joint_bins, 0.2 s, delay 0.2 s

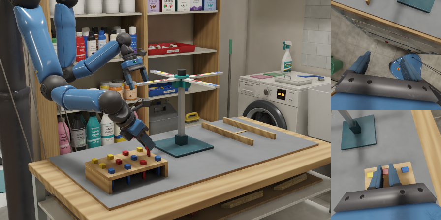R joints 35 20 76 39 -89 102, 574 -392 110, 45 45 -77, 71 -70 0, 19. L joints 4 -8 135 11 -105 143, 422 196 197, 36 -16 -92, -60 -80 -9, 84. Torso joints 824. Base. Camera 843 -1802 612, -14 96 -26, 99 15 0

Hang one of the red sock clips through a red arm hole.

127 131 143 129 115 140 26 128 128 128 128 128 128 229 128 128 128 128
